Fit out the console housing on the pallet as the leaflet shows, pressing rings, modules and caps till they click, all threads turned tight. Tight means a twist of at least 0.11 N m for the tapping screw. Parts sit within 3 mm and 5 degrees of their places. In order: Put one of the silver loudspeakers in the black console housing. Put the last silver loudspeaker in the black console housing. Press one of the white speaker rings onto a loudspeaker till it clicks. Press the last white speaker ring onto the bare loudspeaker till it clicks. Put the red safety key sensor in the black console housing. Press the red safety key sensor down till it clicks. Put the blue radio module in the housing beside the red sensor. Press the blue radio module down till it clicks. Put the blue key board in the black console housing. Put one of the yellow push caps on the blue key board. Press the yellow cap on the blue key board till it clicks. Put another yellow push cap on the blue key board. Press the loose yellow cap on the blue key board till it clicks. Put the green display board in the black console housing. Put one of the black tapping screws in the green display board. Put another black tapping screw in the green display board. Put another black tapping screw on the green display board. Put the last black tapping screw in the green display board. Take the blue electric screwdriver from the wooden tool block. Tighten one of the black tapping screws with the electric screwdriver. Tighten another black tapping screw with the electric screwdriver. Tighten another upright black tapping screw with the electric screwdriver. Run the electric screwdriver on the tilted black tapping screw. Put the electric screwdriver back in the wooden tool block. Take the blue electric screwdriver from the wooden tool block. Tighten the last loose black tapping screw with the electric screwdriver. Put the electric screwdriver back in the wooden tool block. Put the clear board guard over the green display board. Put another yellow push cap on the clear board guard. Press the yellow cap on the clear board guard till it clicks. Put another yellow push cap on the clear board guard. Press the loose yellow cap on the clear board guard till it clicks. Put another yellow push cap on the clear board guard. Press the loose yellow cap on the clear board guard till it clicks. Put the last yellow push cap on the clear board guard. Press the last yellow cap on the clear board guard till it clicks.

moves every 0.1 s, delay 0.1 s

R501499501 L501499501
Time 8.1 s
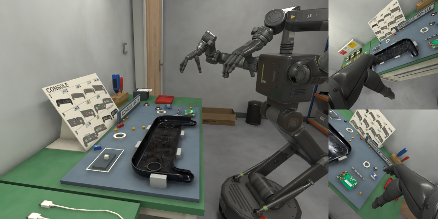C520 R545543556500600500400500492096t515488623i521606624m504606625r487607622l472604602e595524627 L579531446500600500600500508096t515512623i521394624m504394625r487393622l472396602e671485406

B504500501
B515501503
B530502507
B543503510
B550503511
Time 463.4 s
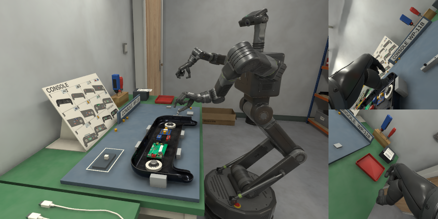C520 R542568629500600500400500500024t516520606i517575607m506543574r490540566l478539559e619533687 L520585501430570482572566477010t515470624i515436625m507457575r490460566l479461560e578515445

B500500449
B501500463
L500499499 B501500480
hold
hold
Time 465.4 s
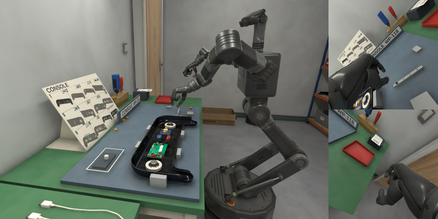C520 R556568645500600500401500517024t516520606i517575607m506543574r490540566l478539559e641533690 L520588523473596497594525478007t515468624i515437625m506456574r490459565l479461559e568504454

L506507500503497482500m500500499r500500499
L505511500502498486500m500500499l500500499
L503513500501498492500t500501500m500500501r500500501l500500501
L502509499501499496500l500500501
Lr500500501
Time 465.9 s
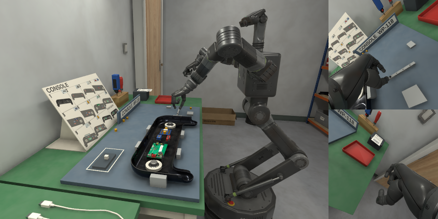C520 R556568645500600500401500517024t516520606i517575607m506543574r490540566l478539559e641533690 L523593523496600500598504483006t516468624i516438625m506456574r490460566l479461559e568500455

L500500499
hold
hold
hold
hold
hold
hold
L500499499
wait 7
L501506499
L500513500
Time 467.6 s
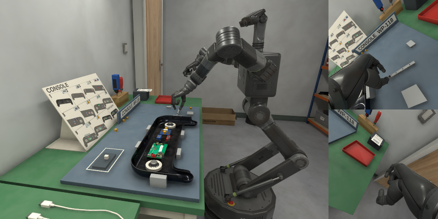C520 R556568645500600500401500517024t516520606i517575607m506543574r490540566l478539559e641533690 L523593523497600501598503483007t515468624i516438625m506456574r490460566l479461560e568501455

L500517500
L500515500
L500511499
L501506499
hold
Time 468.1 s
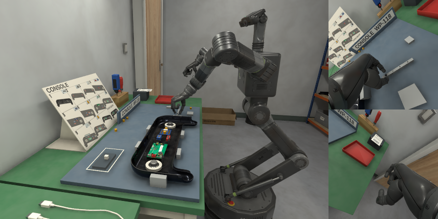C520 R556568645500600500401500517024t516520606i517575607m506543574r490540566l478539559e641533690 L523600523497600501598503483007t515468624i516438625m506456574r490460566l479461560e565505456

hold
hold
Lt500497500i500502500
Lt499495500i500504500
hold
Lt500495500i501504500
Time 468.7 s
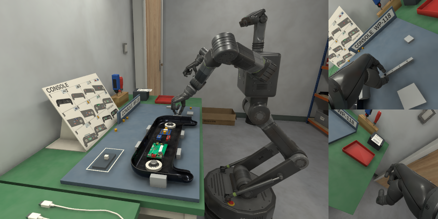C520 R556568645500600500401500517024t516520606i517575607m506543574r490540566l478539559e641533690 L523601523497600501598503483003t515466624i516439625m506456574r490460566l479461560e565506456

Lt500496500i500504500
Lt500495500i500504500
Lt500499499i500501499
Li500500499m500500499r500500499l500500499
hold
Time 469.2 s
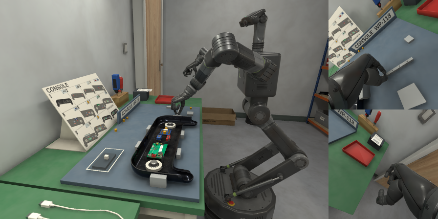C520 R556568645500600500401500517024t516520606i517575607m506543574r490540566l478539559e641533690 L523601523497600501598503483000t515462625i516443626m506456574r490460566l479461560e565506456

Lm500500498r500500499
Lr500500499
L500498500
L500496500
L500495500
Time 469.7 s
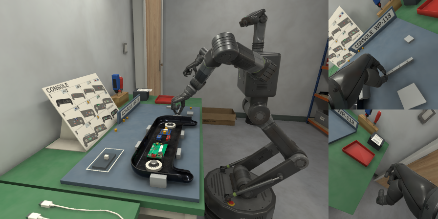C520 R556568645500600500401500517024t516520606i517575607m506543574r490540566l478539559e641533690 L523601523497600501598503483000t515463624i516443625m506456572r490460565l479461559e565506456

L501496499l500500499
hold
L500498499
hold
hold
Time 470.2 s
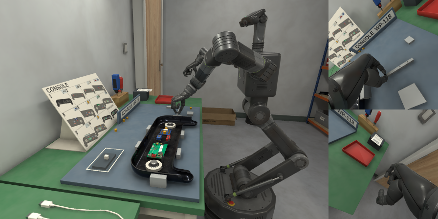C520 R556568645500600500401500517024t516520606i517575607m506543574r490540566l478539559e641533690 L523599523497600501598503483000t515463624i516442625m506456572r490460564l478461558e566505456

hold
L501498499
L501494499
L500486497
L499477493
L497469481500499500500
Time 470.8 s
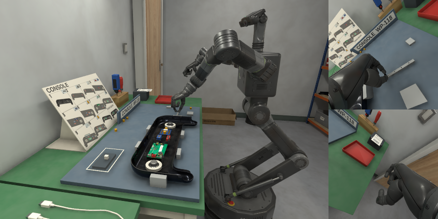C520 R556568645500600500401500517024t516520606i517575607m506543574r490540566l478539559e641533690 L523594522497600501598503483000t515463624i516442625m506456572r490460564l478461558e568502455

L495467468e531480476
L492477455
L491490448
L490499444500499500500
L489500444i500501500
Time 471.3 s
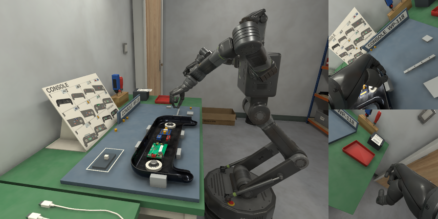C520 R556568645500600500401500517024t516520606i517575607m506543574r490540566l478539559e641533690 L520585503497600501599503483000t515463624i516442625m506456572r490460564l478461558e581498443

L489500444
L490499445499499500500
L490499444
L490499444
L490499445500499500500
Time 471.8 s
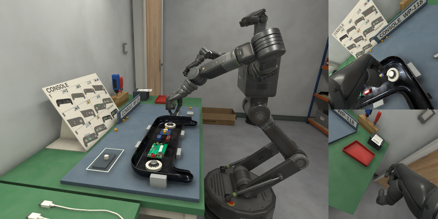C520 R556568645500600500401500517024t516520606i517575607m506543574r490540566l478539559e641533690 L514586476497600501599503485000t515463624i516442625m506456572r490460564l478461558e596503430

L489499444
L489499445
L489499444
L490500445499499500500
L490500445
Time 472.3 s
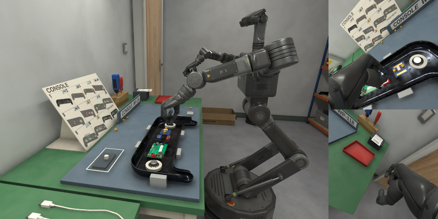C520 R556568645500600500401500517024t516520606i517575607m506543574r490540566l478539559e641533690 L509585448497600501599503486000t515463624i516442625m506456572r490460564l478461558e604511424

L489499445
L490499445
L490499445499499500500
L490501446
L490511453
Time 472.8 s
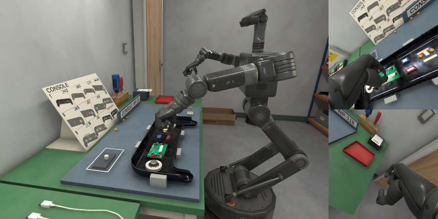C520 R556568645500600500401500517024t516520606i517575607m506543574r490540566l478539559e641533690 L503586417497600501599503488000t515463624i516442625m506456572r490460564l478461558e603521422

L492523462
L494527476
L498524489
L500514498
hold
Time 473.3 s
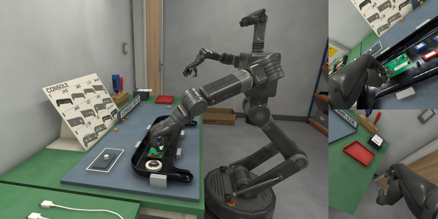C520 R556568645500600500401500517024t516520606i517575607m506543574r490540566l478539559e641533690 L501596406497600501599503488000t515463624i516442625m506456572r490460564l478461558e595524425

hold
hold
hold
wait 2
L500498502
hold
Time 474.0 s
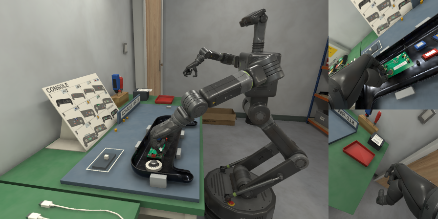C520 R556568645500600500401500517024t516520606i517575607m506543574r490540566l478539559e641533690 L501597406497600501599503488000t515463624i516442625m506456572r490460564l478461558e595525425

hold
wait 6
L501501501500500498500
L501504501500500497500
L501504501
hold
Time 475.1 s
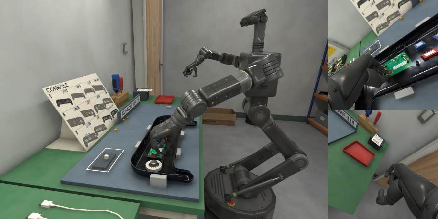C520 R556568645500600500401500517024t516520606i517575607m506543574r490540566l478539559e641533690 L501598406499600501599501488000t515463624i516442625m506456572r490460564l478461558e594524425

hold
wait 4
L500500501
L500501500
L500501500
L500501501
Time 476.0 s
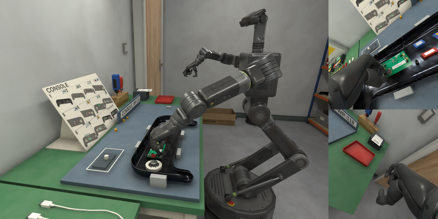C520 R556568645500600500401500517024t516520606i517575607m506543574r490540566l478539559e641533690 L501599406500600501599500488000t515463624i516442625m506456572r490460564l478461558e593525425

hold
hold
hold
hold
hold
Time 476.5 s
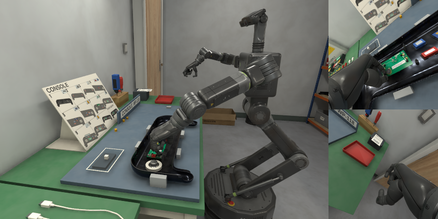C520 R556568645500600500401500517024t516520606i517575607m506543574r490540566l478539559e641533690 L501599406500600501599500488000t515463624i516443625m506456572r490460564l478461558e593525426

hold
Lt501501500i500499500m500500501r500500501l501500501
Lt500503500i499497500m500500502
Lt500504500r500500501l500500502
Li500497500r500500501l500500501
Li499497501
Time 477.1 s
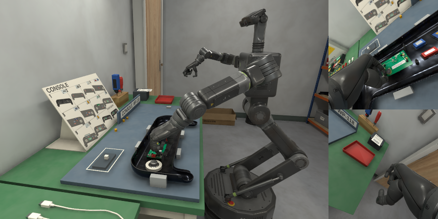C520 R556568645500600500401500517024t516520606i517575607m506543574r490540566l478539559e641533690 L501599406500600501599500488002t515466624i516442625m507456574r490460566l479461559e593525426

Li499496501
hold
L500497500i499496501
L500494500i499495501
L500490501
L500487501
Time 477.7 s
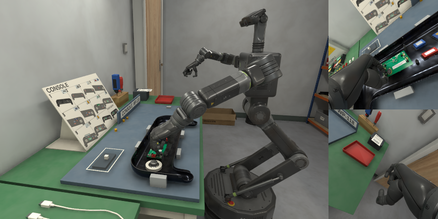C520 R556568645500600500401500517024t516520606i517575607m506543574r490540566l478539559e641533690 L501598406500600501599501488005t515467624i515438626m507456574r490460566l479461560e593525425

L501485501i500501500
L501485501
L501487501
hold
hold
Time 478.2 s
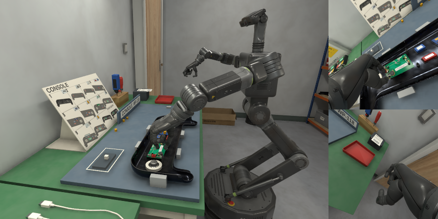C520 R556568645500600500401500517024t516520606i517575607m506543574r490540566l478539559e641533690 L501592406500600501599501488005t515467624i515438626m507456574r490460566l479461560e595523425

hold
L503494510t500503500i500498499
L507489522t500509500i500492499
L512485538t500513500i499487500
L517485549500501499500e531508488
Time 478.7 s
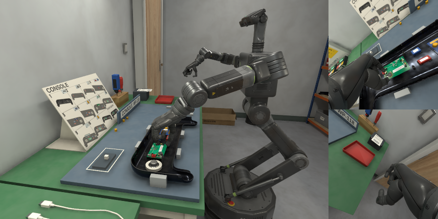C520 R556568645500600500401500517024t516520606i517575607m506543574r490540566l478539559e641533690 L504589413500600500599500488017t515475624i515431625m507456574r490460566l479461560e601522422

L518484556i500495500e530522488
L518484557
L517484556499501500500
L517485556
L517484556500501500500
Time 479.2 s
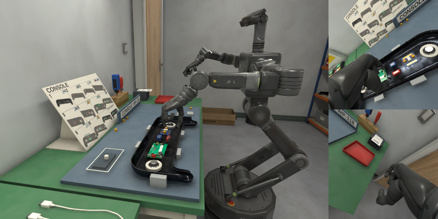C520 R556568645500600500401500517024t516520606i517575607m506543574r490540566l478539559e641532690 L512582439500600500599500486025t515481624i515426625m507456574r490460566l479461560e611533418

L517484556
L518485556500501500500
L518485556
L518485556
L518485556501501499500
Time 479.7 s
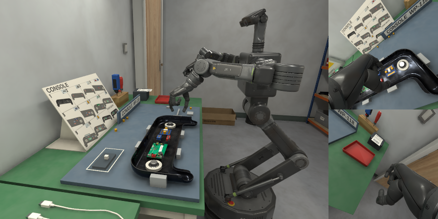C520 R556568645500600500401500517024t516520606i517575607m506543574r490540566l478539559e641532690 L521575467500600499599500485025t515481624i515426625m507456574r490460566l479461560e610529419

L517486556
L517487553501501499500
L514489544
L510491531501501500500
L505495516
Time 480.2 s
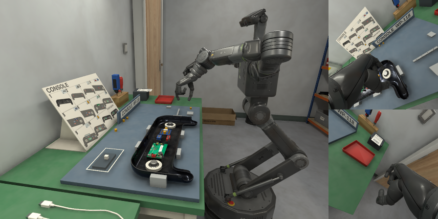C520 R556568645500600500401500517024t516520606i517575607m506543574r490540566l478539559e641532690 L529569492501600499599499484025t515481624i515426625m507456574r490460566l479461560e602505426

hold
hold
hold
hold
hold
hold
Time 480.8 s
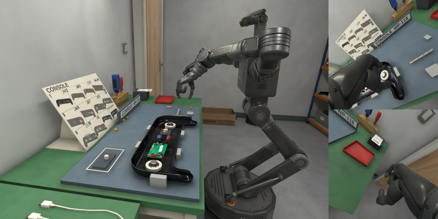C520 R556568645500600500401500517024t516520606i517575607m506543574r490540566l478539559e641532690 L530568494500600500599500483025t515481624i515426625m507456574r490460566l479461560e600502428

L499499499
hold
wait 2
B500501503
B501503514
B503506529
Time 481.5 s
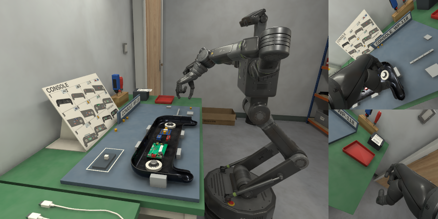C520 R556568645500600500401500517024t516520606i517575607m506543574r490540566l478539559e641532690 L529568494500600500599500484025t515481624i515426625m507456574r490460566l479461560e601502428

B505508543
B506511555
B506513564
B506515569
B507515572
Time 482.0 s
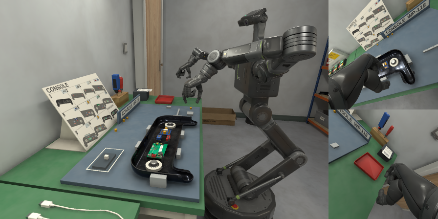C520 R538568624500600500400500500024t516520606i517575607m506543574r490540566l478539559e615532682 L538568470501600500600499501025t515481624i515426625m507456574r490460566l479461560e619502418

B507514571
B506513566
B505512559
B505510550
B504507537
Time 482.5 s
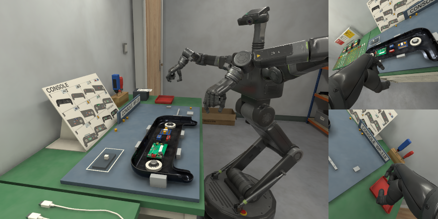C520 R519568587500600500403500475024t516520606i517575607m506543574r490540566l478539559e579532663 L558568438500600500597500526025t515481624i515426625m507456574r490460566l479461560e650502408

B502505521
B501502509
B502501510
B504503523
B507505539
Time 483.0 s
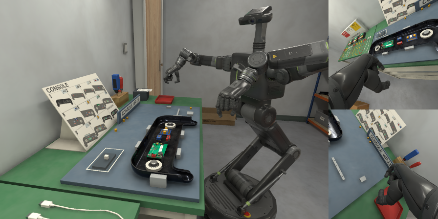C520 R515568574500600500406500467024t516520606i517575607m506543574r490540566l478539559e568532655 L566568429500600500594500534025t515481624i515426625m507456574r490460566l479461560e660502407

B510507552
B512509563
B512510569
B513510572
B513510572
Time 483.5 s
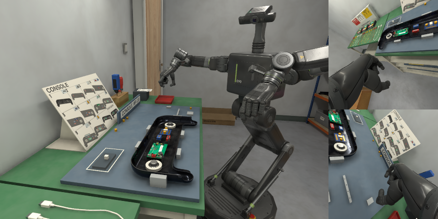C520 R506568539500600500416500446024t516520606i517575607m506543574r490540566l478539559e536532626 L589568409500600500584499554025t515481624i515426625m507456574r490460566l479461560e689502409

B512509568
B511509561
B509507552
B507505539
B505503525
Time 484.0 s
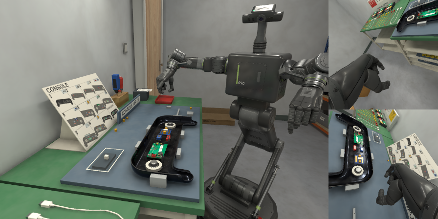C520 R505568504500600500429500429024t516520606i517575607m506543574r490540566l478539559e518532600 L614568395500600501570500571025t515481624i515426625m507456574r490460566l479461560e708502415

B502502510
hold
hold
hold
hold
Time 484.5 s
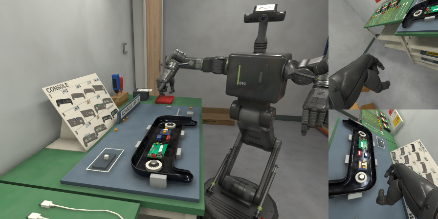C520 R506568497500600500433500426024t516520606i517575607m506543574r490540566l478539559e515532593 L620568393500600500567500574025t515481624i515426625m507456574r490460566l479461560e713502418

hold
Ri500500501
Rt501498504i499503506m500500504r500500501
Rt502490513i500513515m499502521r500498512l501498506
Rt501480517i502523516m498523542r498508537l501500526
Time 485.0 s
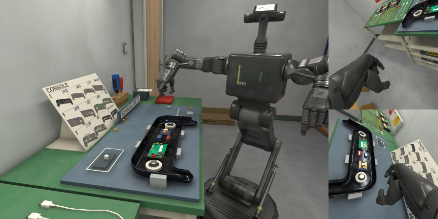C520 R506568497500600500433500426027t517518609i516577612m506543577r490540567l478539560e515532593 L620568393500600500567500574025t515481624i515426625m507456574r490460566l479461560e713502418

Rt501473512i504525509m498555544r497542553l497524545
Rt500479504i505515502m499553527r497567539l492559537
Rt497489499i503506499m500536508r498556515l493562515
Rt497496499m500517500r501524500l496540496
Rm500508499r501509499l500514494
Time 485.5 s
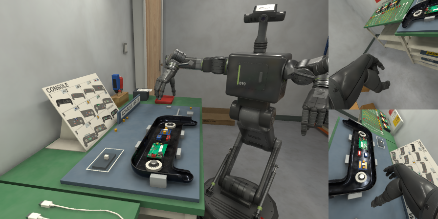C520 R506568497500600500433500426096t517489624i521604625m504598626r487598623l472589608e515532593 L620568393500600500567500574025t515481624i515426625m507456574r490460566l479461560e713502418

Rl500504498
R500497501t500502501i500499500m500498499r500498499l500498501
R497489506500502500500t500508501i500494500m500492500r500490499l500495502
R493477511500504500500t500511501i500491500m500488500r500489500l500492504
R488463515500505500500t500513501m500488500r500488500l500495503
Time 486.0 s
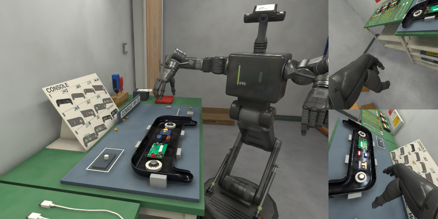C520 R506566498500600500432500427096t515490624i521599626m504602625r488601622l472600604e515532593 L620568393500600500567500574025t515481624i515426625m507456574r490460566l479461560e713502418

R485453517500505500500i500492499m500488500r500495500l500494503
R482449518500506500500i500497500m500495500r500495500l501496501
R480449519500507500500t500504498i500497500m500496500r500496500l500495502
R476453523500508500500t500499500i500498500l500497501
R472459527500509500500t500499500i500497500m500498500
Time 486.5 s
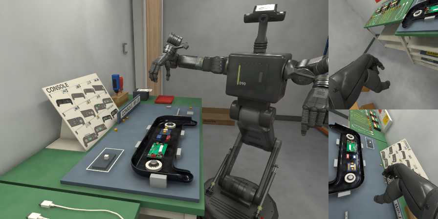C520 R498544506500600500425500434069t515504625i521589626m504588625r488589622l472591608e516529595 L620568393500600500567500574025t515481624i515426625m507456574r490460566l479461560e713502418

R466469533501511500500t499500500i501501500m499500500
R462479537501513500500t500504500i500501500m500499500
R460489539500514500500i500501500
R459496540500514500500
R458499540500514501500t500499500i500501500
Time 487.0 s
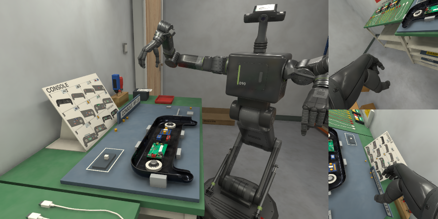C520 R481530523500600500413500450065t515506625i521588626m504586625r488587622l473587610e518527598 L620568393500600500567500574025t515481624i515426625m507456574r490460566l479461560e713502418

R458499540501514501500t500501500i500499500
R459499540501514501500m500501500
R458500540500515500500i500499500m500499500
R458500540500515500500t500501500
R459499539500514501500m500499500
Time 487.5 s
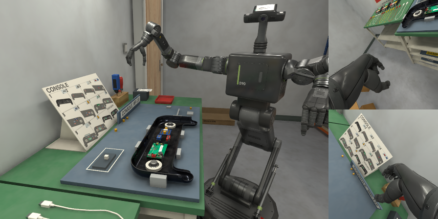C520 R460530543500600500404500473064t515507625i521587626m504586625r488587622l473587610e520529601 L619568393500600500567500574025t515481624i515426625m507456574r490460566l479461560e713502418

R459499539501514501500t500500499i500499500m500501500
R458499539501514501500e497494491
R458499539500514501500t500499500
R458498539500514501500
R458501539501514501500
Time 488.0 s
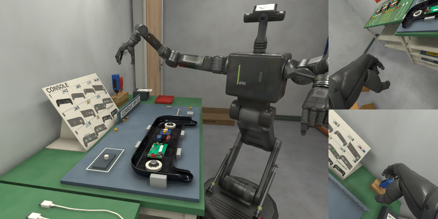C520 R437531566501600499400501499064t515507624i521586626m504586625r488587622l473587610e517526596 L619568393500600500567500574025t515481624i515426625m507456574r490460566l479461560e713502417

R459504537501514501500
R465518533501512501500
R471532527501510501500
R479540519501507501500
R486541511500505501500
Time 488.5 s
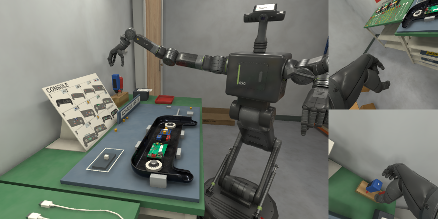C520 R421538582501600500402501519064t515507625i521586626m504586625r488587622l473587610e513524589 L619568393500600500567500574025t515481624i515426625m507456574r490460566l479461560e713502417

R494538504
R499534501
R501527499
R501522498
R501513498
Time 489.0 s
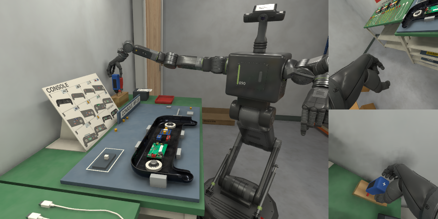C520 R417557585500600500403500523064t515507625i521586626m504586625r488587622l473587610e515530593 L619568393500600500567500574025t515481624i515426625m507456574r490460566l479461560e713502418

hold
hold
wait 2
R500499499
R500500499
R501505498
